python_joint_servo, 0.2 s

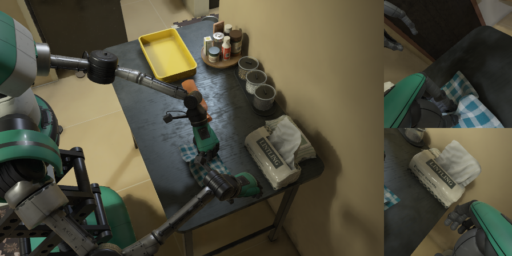R joints 41 54 -28 91 59 -63 2, 585 -338 122, 0 -1 -100, 96 26 0, 50, tips 15 15 124, 21 79 125, 4 79 125, -13 80 122, -27 82 109. L joints 72 1 -77 47 94 -56 -56, 553 -118 38, 1 -2 -100, -3 100 -2, 1, tips 15 -33 126, 23 -48 125, 4 -50 126, -13 -48 122, -27 -49 109. Torso joints 241. Base. Camera 278 -775 1127, 21 58 -79, 93 -37 -2
right.servo_j([0.715, 0.950, -0.491, 1.595, 1.026, -1.105, 0.040])
right.gripper.move(0.050)
right.move_thumb(0.015, 0.015, 0.124)
right.move_index(0.021, 0.079, 0.125)
right.move_middle(0.004, 0.079, 0.125)
right.move_ring(-0.013, 0.080, 0.122)
right.move_little(-0.027, 0.082, 0.109)
left.servo_j([1.264, 0.021, -1.339, 0.814, 1.648, -0.978, -0.976])
left.gripper.move(0.001)
left.move_thumb(0.015, -0.033, 0.126)
left.move_index(0.023, -0.048, 0.125)
left.move_middle(0.004, -0.050, 0.126)
left.move_ring(-0.013, -0.048, 0.122)
left.move_little(-0.027, -0.049, 0.109)
torso.move(0.241)
base.move(0.000, 0.000, 0.000)

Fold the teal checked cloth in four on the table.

right.servo_j([0.713, 0.950, -0.492, 1.596, 1.025, -1.104, 0.040])
right.move_thumb(0.015, 0.014, 0.124)
right.move_middle(0.004, 0.079, 0.126)
left.servo_j([1.311, 0.051, -1.373, 0.874, 1.672, -0.990, -0.921])
left.gripper.move(0.000)
left.move_thumb(0.017, -0.053, 0.119)
left.move_index(0.020, -0.039, 0.121)
left.move_middle(0.005, -0.046, 0.124)
left.move_ring(-0.013, -0.047, 0.122)
left.move_little(-0.028, -0.049, 0.109)
